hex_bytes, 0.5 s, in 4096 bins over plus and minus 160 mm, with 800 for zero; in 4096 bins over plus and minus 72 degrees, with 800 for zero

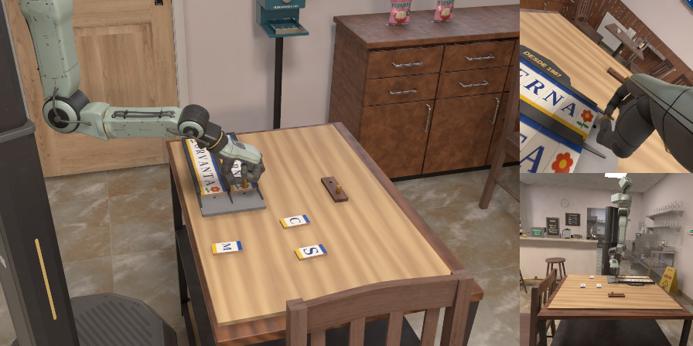R -29 883 1381, 7 100 2, 97 -8 24, 1, tips 23 42 129, 25 68 131, 8 55 75, -14 52 67. Base. Camera 944, 1 52 85, 100 -1 0

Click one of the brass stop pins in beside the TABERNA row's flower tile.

8017E88578067FE7F9FFA7F478B8607E386C8668007F8807800804805800800800
